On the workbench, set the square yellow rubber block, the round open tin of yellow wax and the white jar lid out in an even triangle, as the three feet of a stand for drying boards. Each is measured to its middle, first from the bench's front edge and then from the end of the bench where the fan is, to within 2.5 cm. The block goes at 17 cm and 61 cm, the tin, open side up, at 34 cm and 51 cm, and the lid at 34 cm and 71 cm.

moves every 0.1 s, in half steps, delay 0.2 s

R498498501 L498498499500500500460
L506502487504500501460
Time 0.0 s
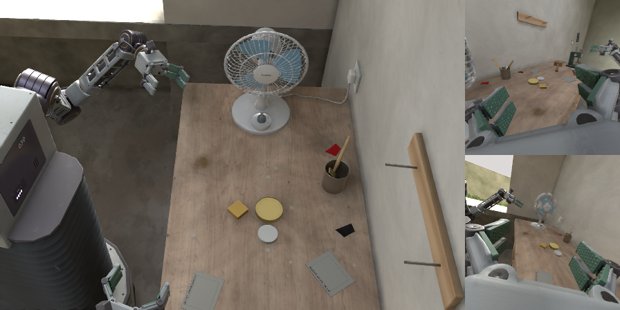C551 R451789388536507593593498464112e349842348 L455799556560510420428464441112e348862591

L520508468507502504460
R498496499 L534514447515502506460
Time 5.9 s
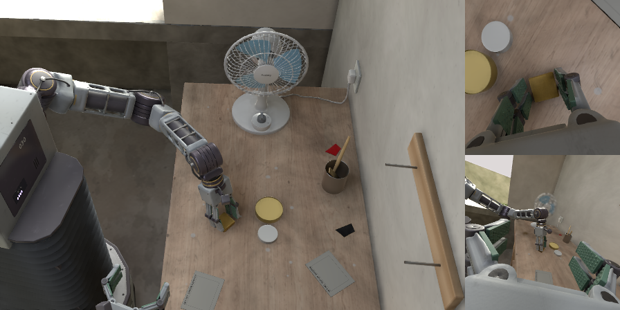C551 R451789387536507593593498464112e349842348 L498850467522595477429499430046e432827560

hold
L499482504
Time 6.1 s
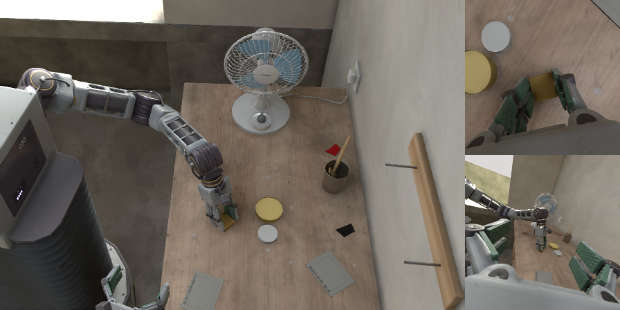C551 R451789387536507593593498464112e349842348 L498850467522595477429499430045e432827560

L497470503
L495480503
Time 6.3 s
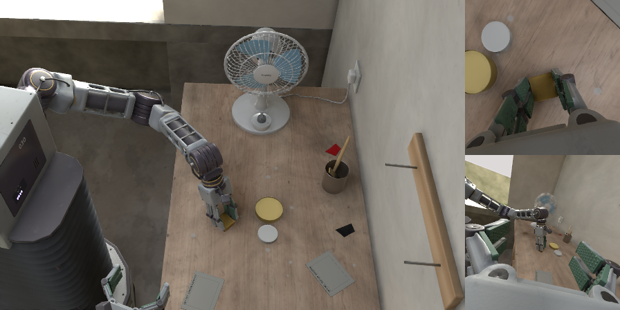C551 R451789387536507593593498464112e349842348 L498850467522595477429499430045e432827560

L495502503
L497514503
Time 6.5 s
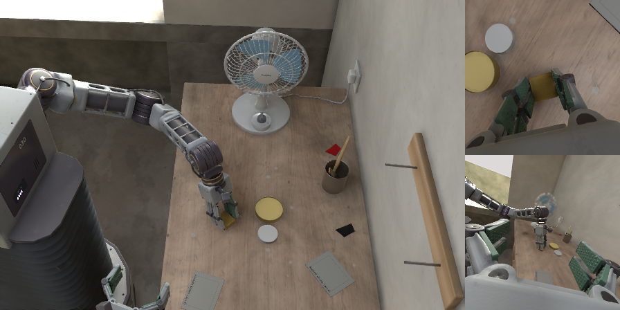C551 R451789387536507593593498464112e349842348 L498847467523595477429499430045e432826560

L499514504
L499510502
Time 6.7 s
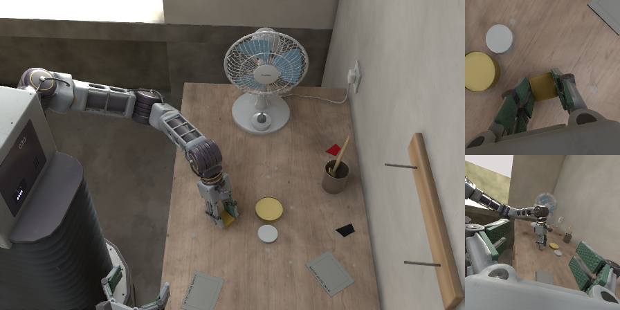C551 R451789387536507593593498464112e349842348 L497848467522595477429500430044e432827560

hold
hold
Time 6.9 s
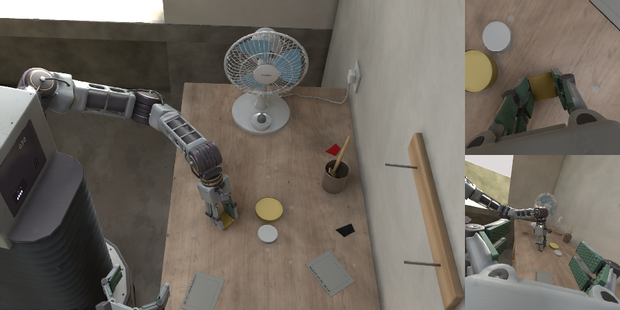C551 R451789387536507593593498464112e349842348 L498850468522595477429500430044e432827561

L498500501500500500540
L498500501500500500540
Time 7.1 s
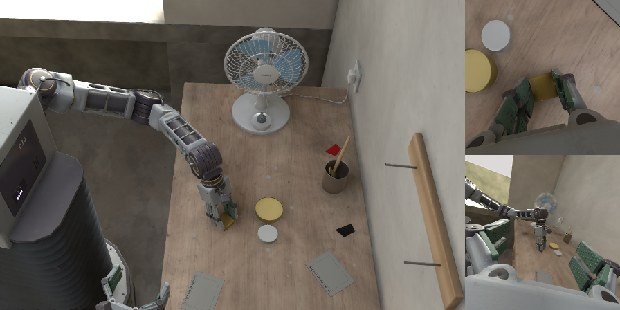C551 R451789387536507593593498464112e349842348 L498850467523595477429500430045e432827561

L498500501500500500540
L498496501500500500540
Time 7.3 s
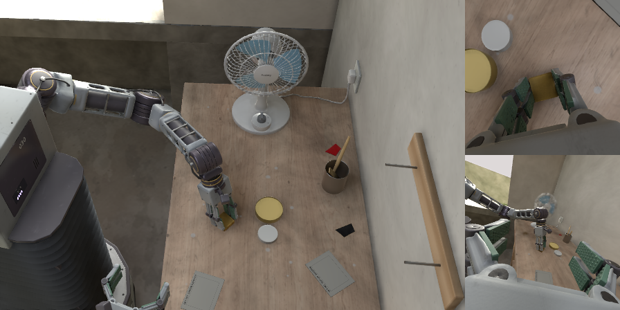C551 R451789387536507593593498464112e349842348 L498851467522595477429500430054e432827561

L497496503500500500533
hold
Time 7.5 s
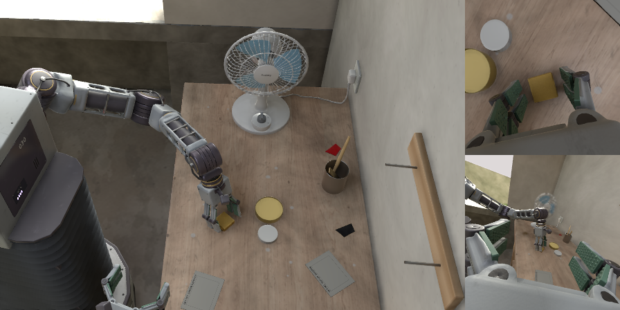C551 R451789387536507593593498464112e349842348 L497851467522595477429500430092e432827561

L499494504
L499474504
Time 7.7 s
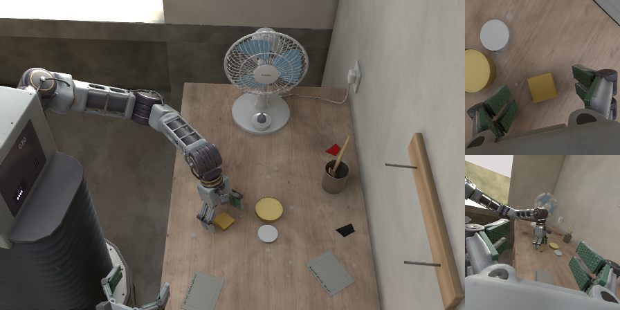C551 R451789387536507593593498464112e349842348 L497851467522595477429500430105e432827561

L502452509
L522438517499502498500
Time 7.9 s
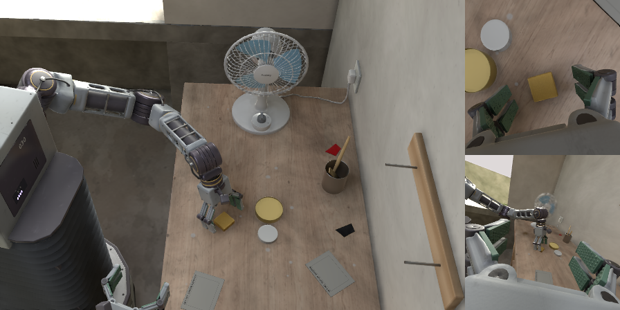C551 R451789387536507593593498464112e349842348 L497849468522595477429500430105e432827561

L549438526
L574454532498502499500
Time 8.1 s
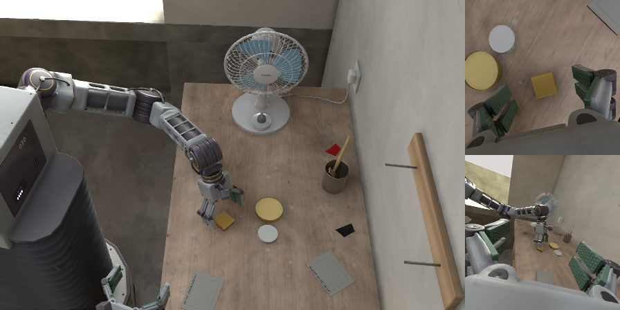C551 R451789387536507593593498464112e349842348 L499843469523595477429500430105e433824561

L591476532498502499500
L595494531499502498500
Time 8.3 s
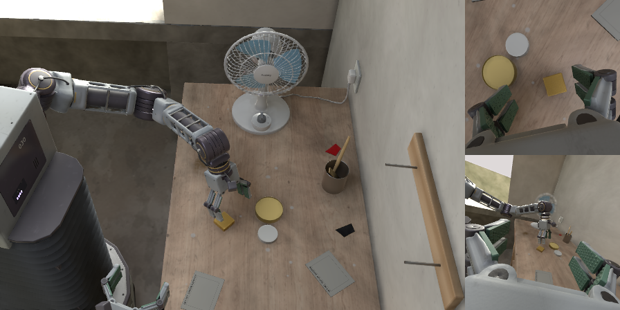C551 R451788387536507593593498464112e349842348 L508837472523594476428500431105e435820559

L592504528497502495500
L574512523
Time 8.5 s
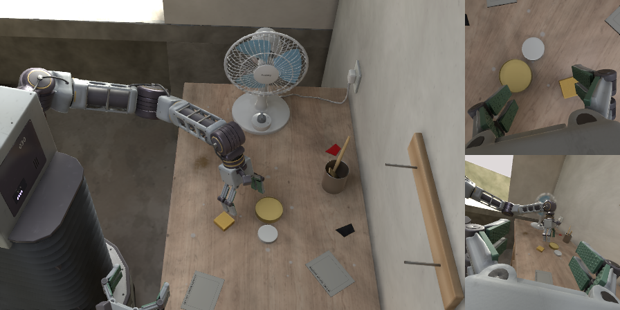C551 R451789387536507593593498464112e349842348 L518837475522594475427499431105e437816556

L554514515499502498500
L533516507
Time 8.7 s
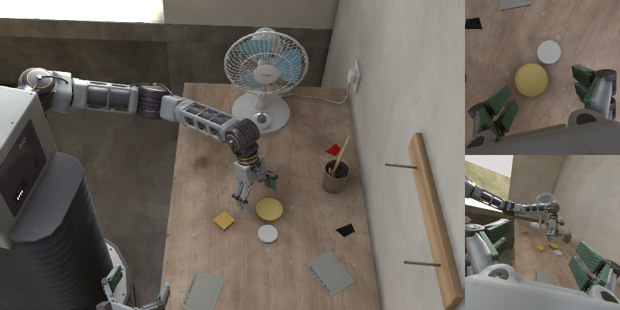C551 R451789387536507593593498464112e349842348 L527838478523594474427499432105e438814554

L520512504
L508508502
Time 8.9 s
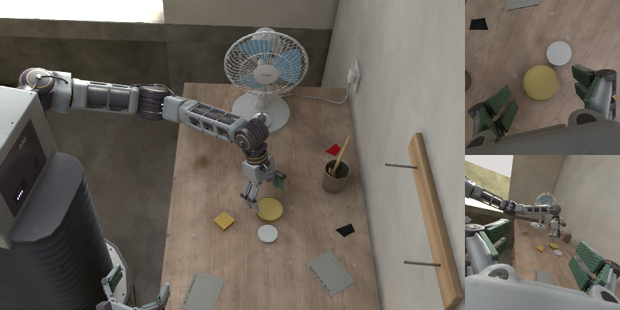C551 R451789387536507593593498464112e349842348 L531840478523594474426499433105e439812551

L501502502
L498500501
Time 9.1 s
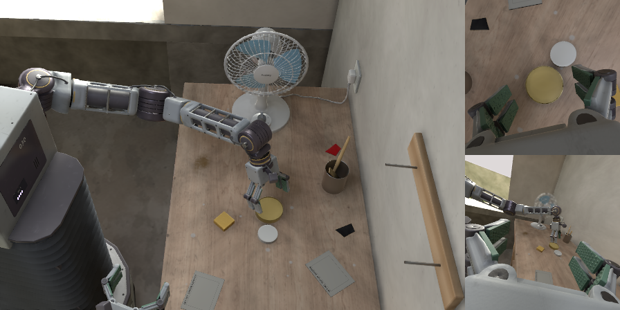C551 R451789387536507593593498464112e349842348 L533841478523594474426499433105e439812550

hold
hold
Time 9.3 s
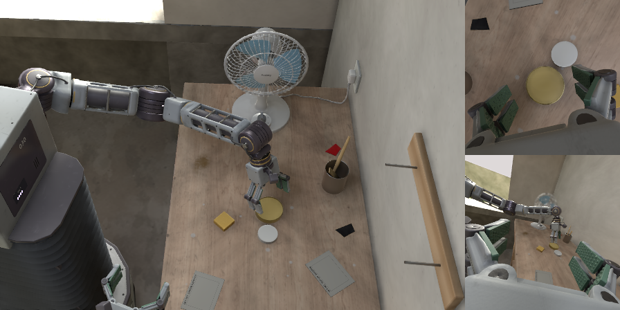C551 R451789387536507593593498464112e349842348 L533841478523594474426499432105e439812550

L501518498501500498500e499514483
L506536493e498516479
L507544491
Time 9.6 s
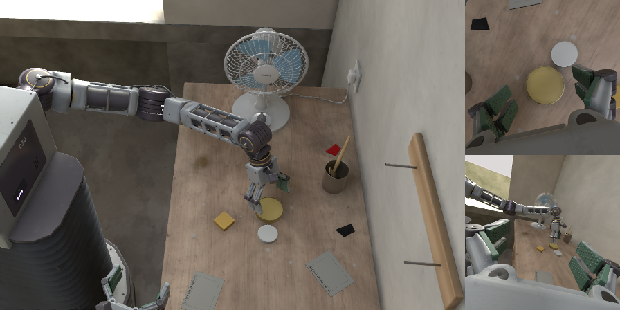C551 R451789387536507593593498464112e349842348 L533842478524594474426500432105e439814550

L507536491
L504526495
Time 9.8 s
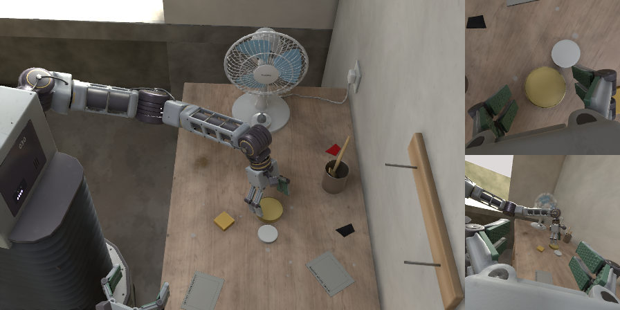C551 R451789387536507593593498464112e349842348 L534847477524594474426500432105e439815548

L502514499
L500506500
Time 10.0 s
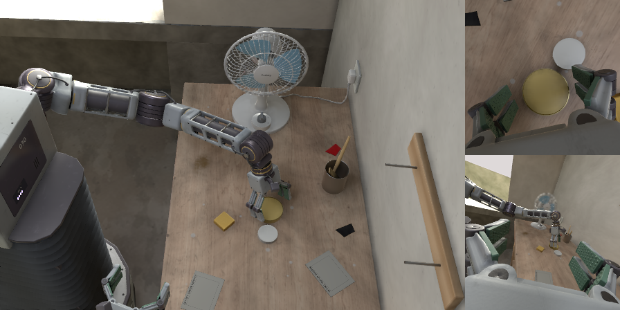C551 R451789387536507593593498464112e349842348 L534851476524594474426500432105e439816547

hold
L498498501
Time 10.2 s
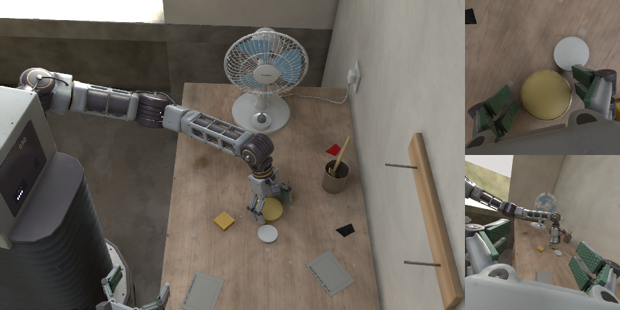C551 R451789387536507593593498464112e349842348 L535853476524594474426500432105e438816547

hold
hold
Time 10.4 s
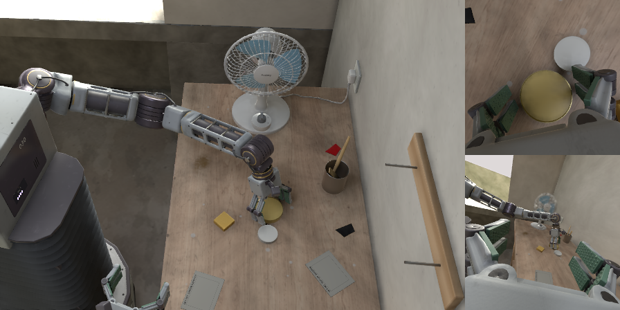C551 R451789387536507593593498464112e349842348 L535853476524594474426500432105e438816547

L498496501500500500473
hold
hold
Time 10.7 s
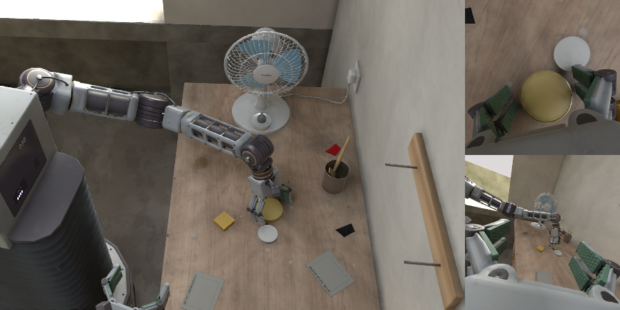C551 R451789387536507593593498464112e349842348 L535853476524594474426500432103e438816547

L497498503
hold
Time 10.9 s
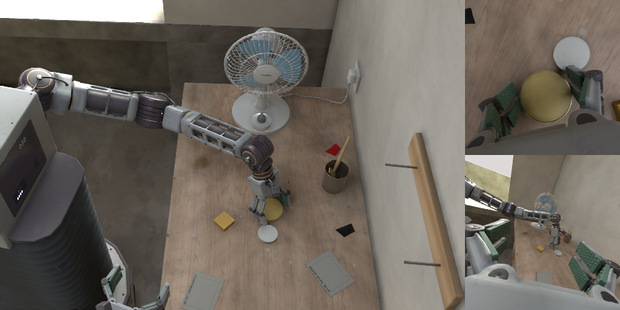C551 R451789387536507593593498464112e349842348 L535853475524594474426500432087e439816547

hold
hold
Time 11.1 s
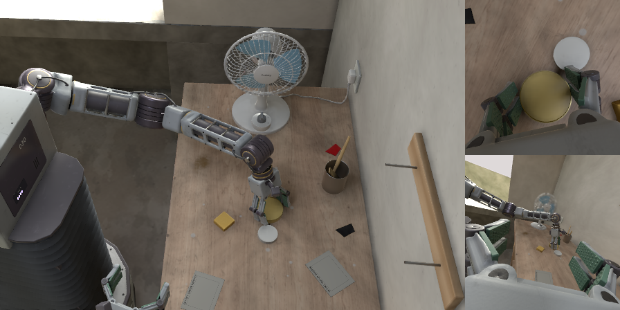C551 R451789387536507593593498464112e349842348 L535853476524594474426500432087e439816547

hold
L502482509
L506466516
L517462534
L529474550
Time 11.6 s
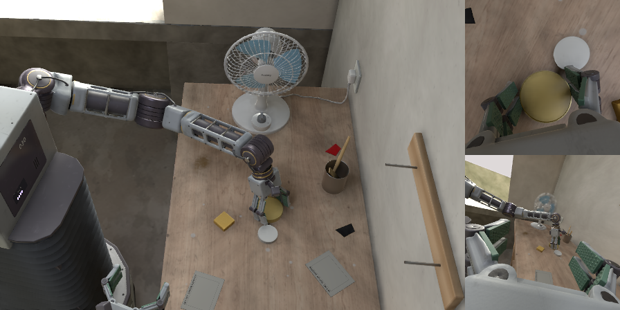C551 R451789387536507593593498464112e349842348 L536851476524594474426500432087e439815547

L533496553
L525518545
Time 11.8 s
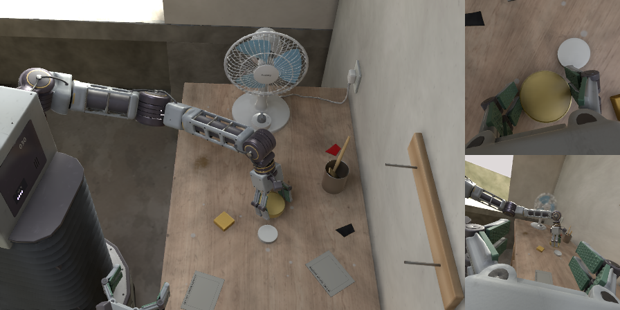C551 R451789387536507593593498464112e349842348 L538848481524594474426500432087e440812548

L515524529
L504520514
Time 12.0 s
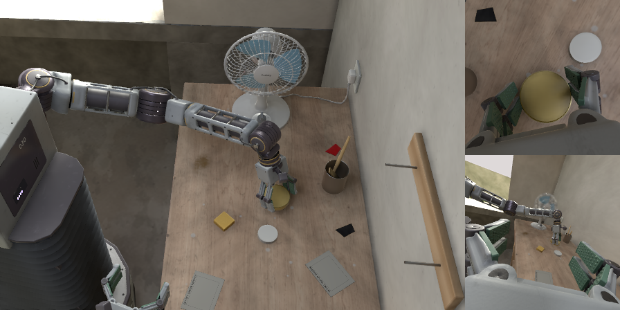C551 R451789387536507593593498464112e349842348 L542849487524594474426500433087e440811548

L499512504
hold
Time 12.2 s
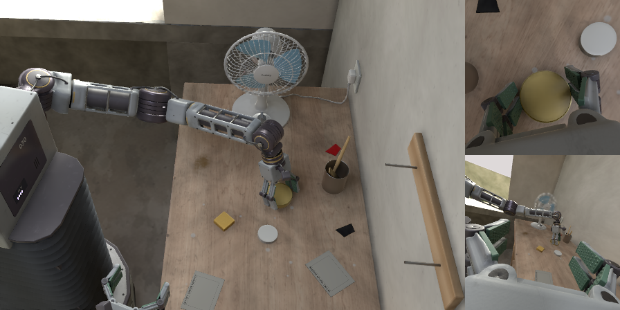C551 R451789387536507593593498464112e349842348 L543852488524594474426500433087e440812548

L497498503
hold
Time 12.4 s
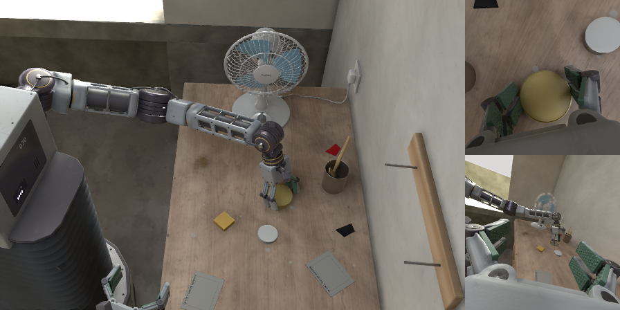C551 R451789387536507593593498464112e349842348 L543853488524594474426500432087e439812548

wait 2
L498498501500500500516
hold
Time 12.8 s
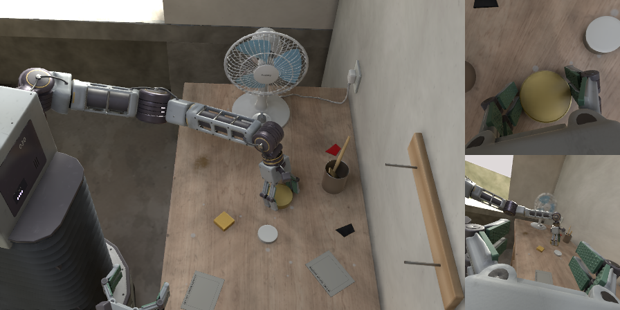C551 R451789387536507593593498464112e349842348 L543853488524594474426500432087e439812548

hold
hold
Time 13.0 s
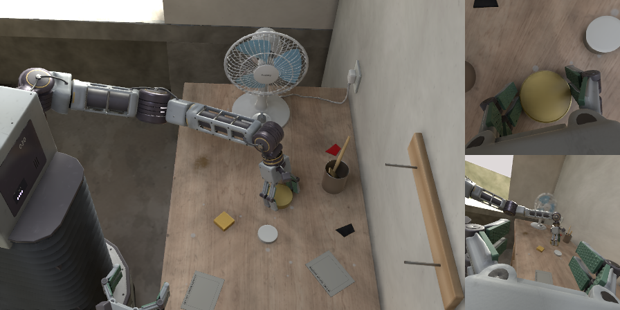C551 R451789387536507593593498464112e349842348 L543853488524594474426500432100e440812548

L495484503
L491464504
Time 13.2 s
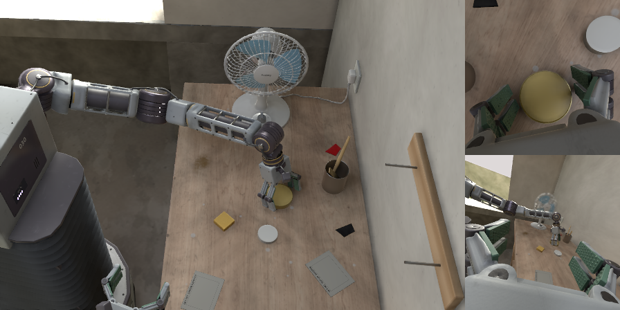C551 R451789387536507593593498464112e349842348 L543853488524594474426500432103e440812548

L483446493499496498500
L474434474497490497500
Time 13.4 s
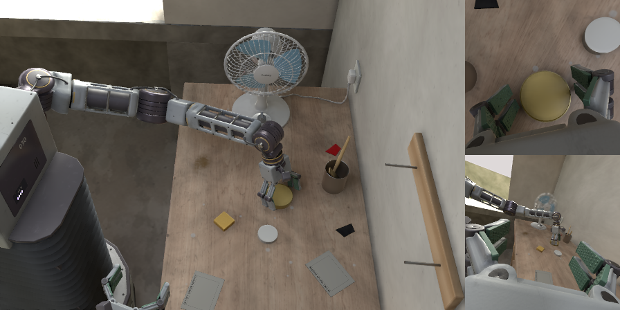C551 R451789387536507593593498464112e349842348 L543850489524594474426500432103e440812549

L464440450495484494500e502502492
L458458430495480494500e497514482
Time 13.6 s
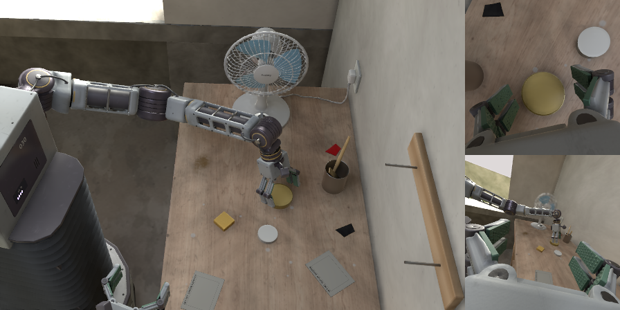C551 R451788387536507593593498464112e349842348 L540841484527593474430501429103e440811551

L455482416493478494500
L458492413493478494500
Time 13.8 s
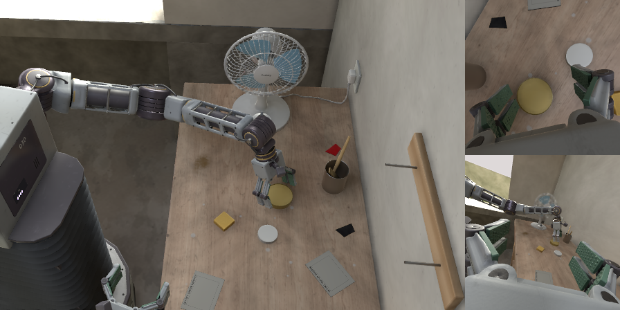C551 R451788387536507593593498464112e349842348 L536838478530592475434501425103e439812550

L466502424495482494500
L477508443495488494500
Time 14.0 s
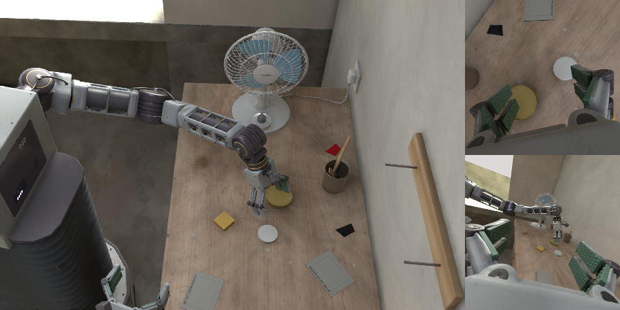C551 R451789387536507593593498464112e349842348 L532838468535590476441501419103e439814547

L486512463497494497500
L493512479498496499500
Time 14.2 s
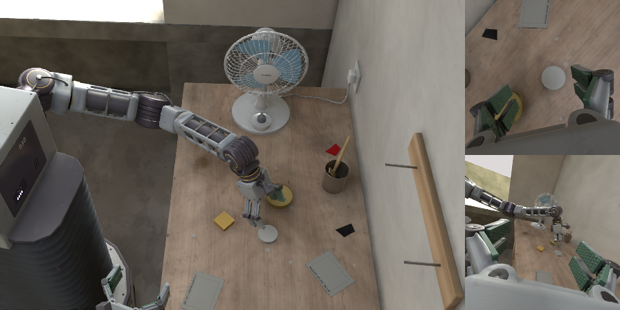C551 R451789387536507593593498464112e349842348 L529839462538589476445501416103e439816544

L497508489
L499504498
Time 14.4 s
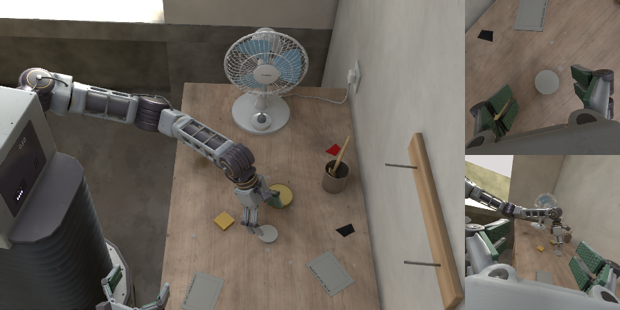C551 R451789387536507593593498464112e349842348 L528840459539589477447501415103e439816543

L499500502
hold
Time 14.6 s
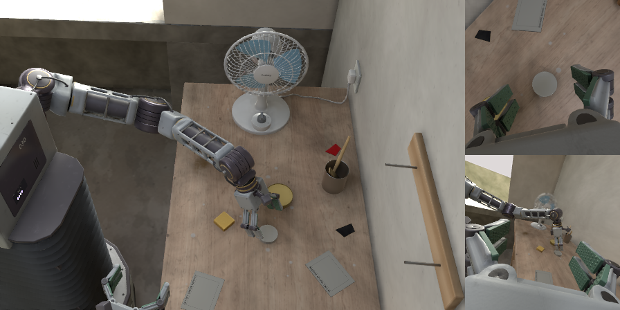C551 R451789387536507593593498464112e349842348 L529841458539589477447501415103e439816542

hold
L507514498500500500476
L514532494
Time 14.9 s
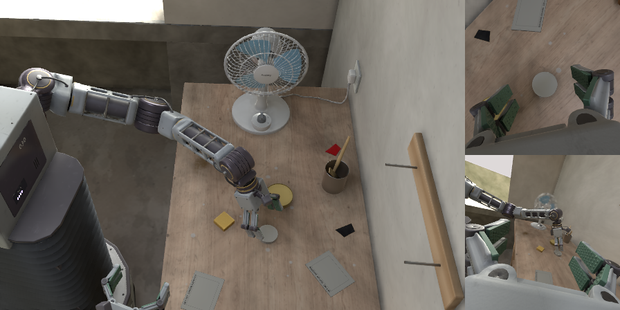C551 R451789387536507593593498464112e349842348 L529841458539589476447501415103e439816542

L515536492500502500500
L512530493
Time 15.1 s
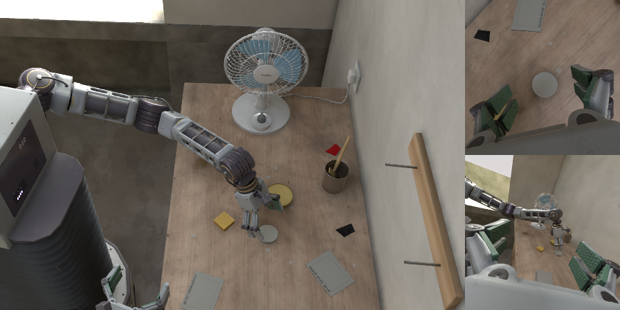C551 R451788387536507593593498464112e349842348 L530844457539589477447501415099e439817540

L509522496
L504514499
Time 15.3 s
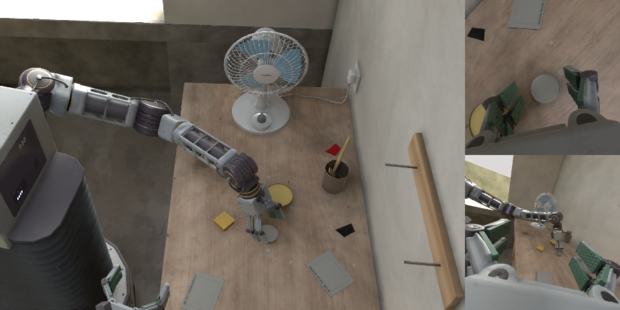C551 R451789387536507593593498464112e349842348 L532848456538589476446501416079e438817538

L502504501
hold
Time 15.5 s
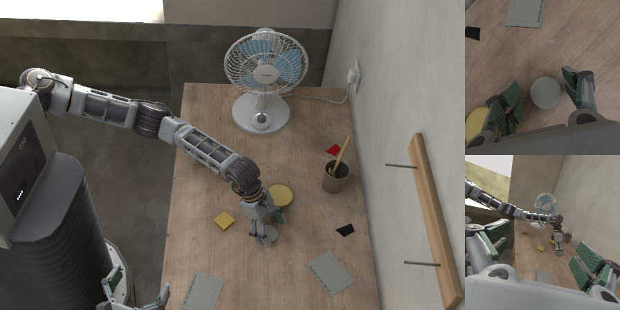C551 R451789387536507593593498464112e349842348 L533851456538589476446501416079e438818538

hold
L498496501
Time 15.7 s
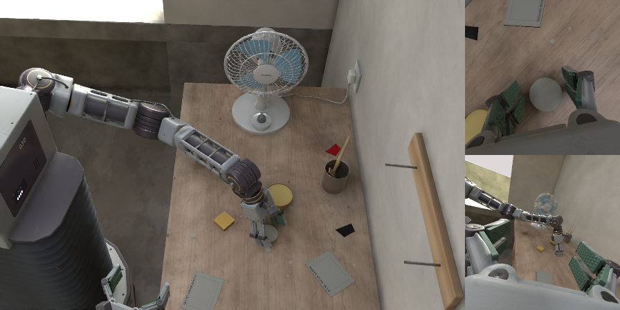C551 R451789387536507593593498464112e349842348 L533851455538589476446501416079e438818537

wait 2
L499496504500500500476
hold
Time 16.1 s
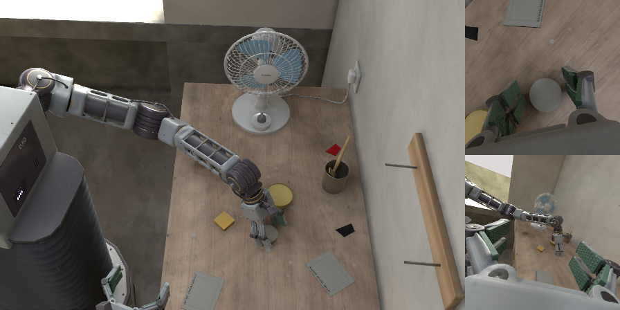C551 R451789387536507593593498464112e349842348 L533851455538589476446501416079e438818537

hold
hold
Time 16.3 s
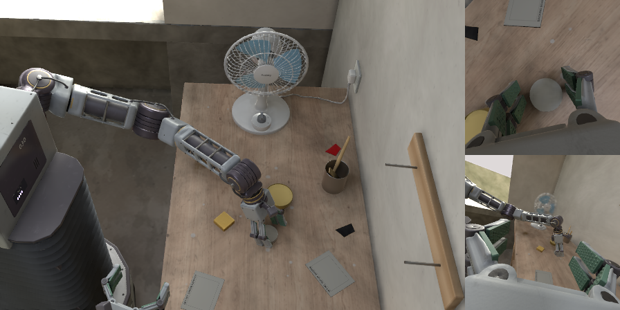C551 R451789387536507593593498464112e349842348 L533851456538589476446501416064e438817537

L498498501
hold
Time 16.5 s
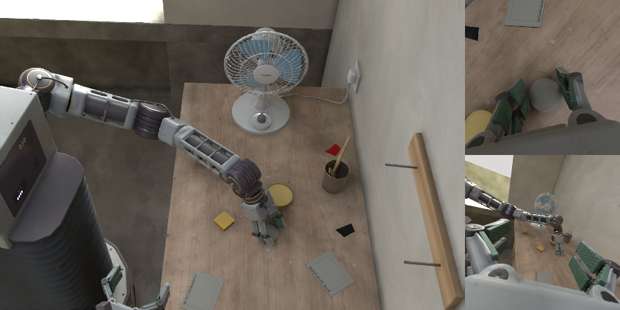C551 R451789387536507593593498464112e349842348 L533851455538589476446501416059e438817537

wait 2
L499484498
L502470492
L511462476
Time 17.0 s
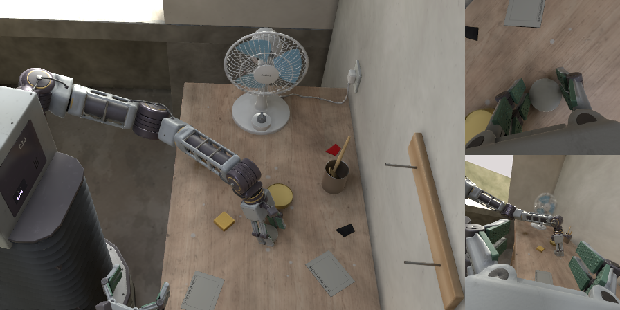C551 R451789387536507593593498464112e349842348 L533851455538589476446501416059e438817537

L519468462
L522484454
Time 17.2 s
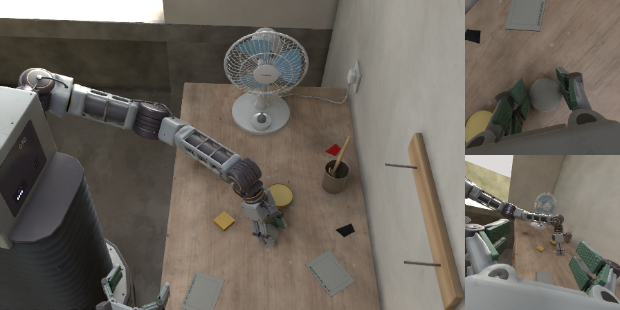C551 R451789387536507593593498464112e349842348 L534848454538589476446501416059e439814533

L523500455
L522510460
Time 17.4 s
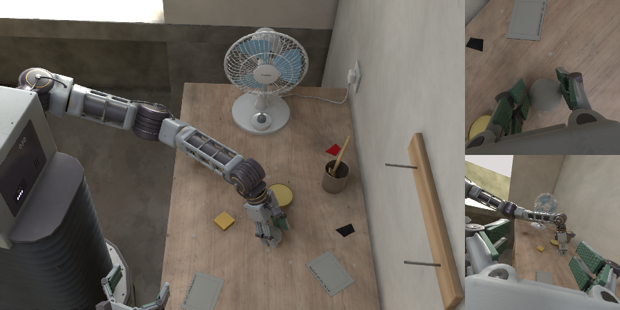C551 R451789387536507593593498464112e349842348 L537845449538589476446501416059e439809526

L515518469
L508522479
